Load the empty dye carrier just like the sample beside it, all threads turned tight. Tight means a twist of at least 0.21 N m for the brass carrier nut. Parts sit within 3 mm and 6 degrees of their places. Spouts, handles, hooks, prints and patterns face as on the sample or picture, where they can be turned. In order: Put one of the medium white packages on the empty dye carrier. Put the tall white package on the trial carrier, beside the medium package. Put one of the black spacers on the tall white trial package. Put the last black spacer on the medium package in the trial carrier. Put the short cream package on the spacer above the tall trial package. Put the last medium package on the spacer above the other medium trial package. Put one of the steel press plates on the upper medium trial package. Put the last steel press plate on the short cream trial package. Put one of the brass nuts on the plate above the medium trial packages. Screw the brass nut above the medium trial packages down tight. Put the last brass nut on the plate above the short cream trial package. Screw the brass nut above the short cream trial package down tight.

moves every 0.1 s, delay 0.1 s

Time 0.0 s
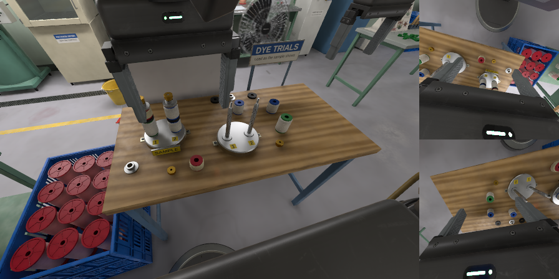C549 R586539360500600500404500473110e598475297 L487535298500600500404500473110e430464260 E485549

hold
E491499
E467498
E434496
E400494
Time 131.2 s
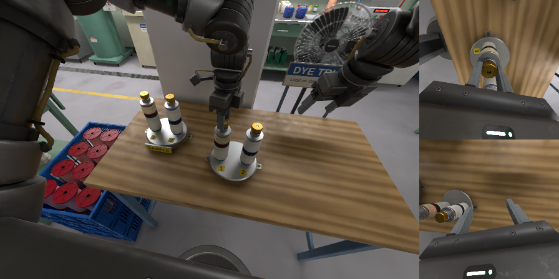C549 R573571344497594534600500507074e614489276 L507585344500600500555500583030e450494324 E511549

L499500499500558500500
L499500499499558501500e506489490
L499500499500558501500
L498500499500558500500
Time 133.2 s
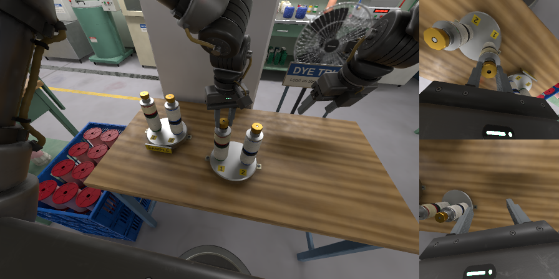C549 R573572344497594534600500507074e614490276 L507586344500600500400500493030e456485315 E511549

hold
hold
hold
L498500500500499500517
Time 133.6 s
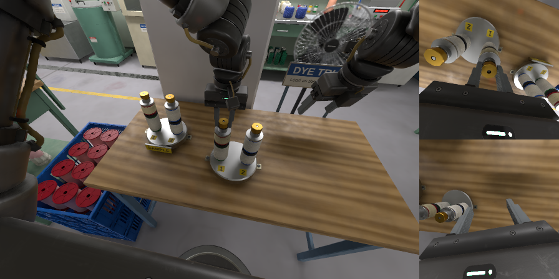C549 R573572344497594534600500507074e614490276 L507586344500600500401500515030e456484314 E511549

hold
hold
L500500500
L501500500500488500500
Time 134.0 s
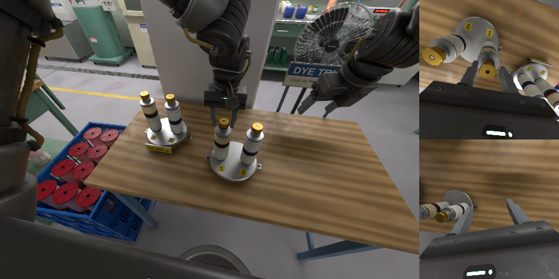C549 R573571344497594534600500507074e615490276 L507586344500600500401500514047e457484314 E511549

L501500500500468500500
L500500500500451500500
L499500500500444500500
L500500500500445501500
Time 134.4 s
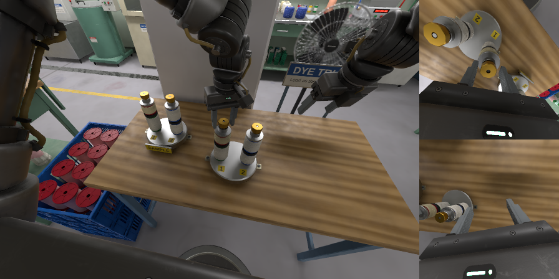C549 R573571344497594534600500507074e615490276 L507586344500600500406500467047e455486316 E511549

L500500500500445501500
L500500500501444500500
L500500500501445500500e495507507
L500500500500445500500
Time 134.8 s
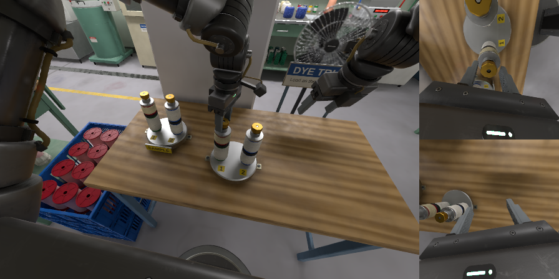C549 R573572344497594534600500507074e614490276 L507586344500600500457500410047e452490320 E511549

L500500500500445500500
L500500500500444500500
L500500500500444500500
L500500500500444500500
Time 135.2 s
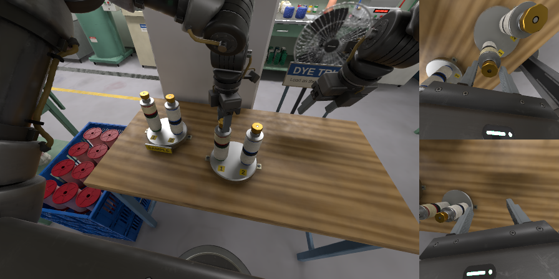C549 R573571344497594534600500507074e615490276 L507586344500600500533500406047e451494324 E511549

L500500500501444500500e498508506
L500500500501445501500
L500500499500445500500
L500500499500444500500
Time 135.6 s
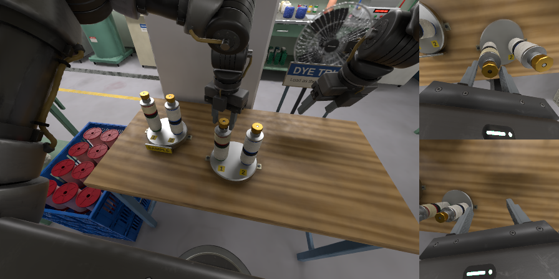C549 R573571344497594534600500507074e615489276 L507586344499600500590501456047e450498327 E511549

L499500500500444500500e499503502
L499500500500445500500e501499499
L500499500500444500500e501498499
L500500499500444500500e501499500
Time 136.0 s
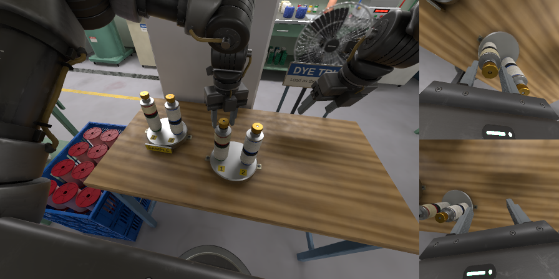C549 R573571344497594534600500507074e615489276 L507586344500600500594500533047e449500328 E511549

L500500500500444500500
L500500500500444500500e501499499
L500500500500444500500
L500500500500444500500e501497498
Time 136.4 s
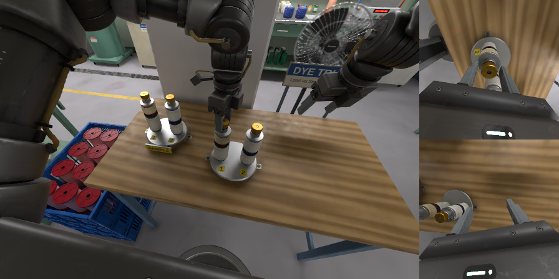C549 R573572344497594534600500507074e615490276 L507586344500600500543500590047e449501328 E511549

L500500499500444500500
L499499500500444500500e501499499
L500500500500444500500e501499499
L500500500500456500500
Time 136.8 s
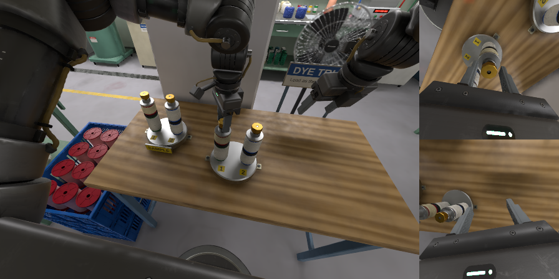C549 R573572344497594534600500507074e615489276 L507586344500600500467500594047e449500329 E511549

L500500499500477500500
hold
hold
L500500500500500500460
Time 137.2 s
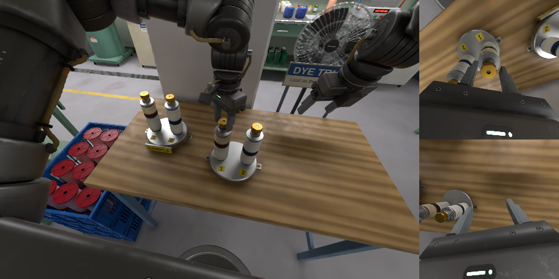C549 R573572344497594534600500507074e615490276 L507586344500600500440500580047e449501329 E511549

L500500500500500500460
L500500500500500500460
L500500500500500500460
L499500501500500500470
hold
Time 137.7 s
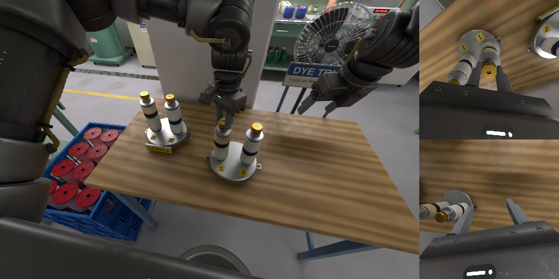C549 R573572345497594534600500507074e614490276 L507586344500600500440500580030e449501329 E511549

L499500501500512500500
L499500501500533500500e502492494
L499500500500549500500
L499500500500555500500
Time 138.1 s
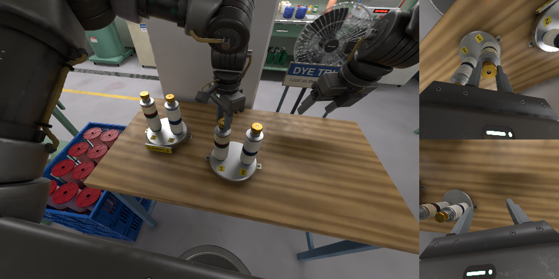C549 R573571344497594534600500507074e615490276 L507586344500600500457500590030e449499328 E511549

L500500500500556500500
L500500500500557500500e504488491
L500500500500556500500
L499500499500557500500
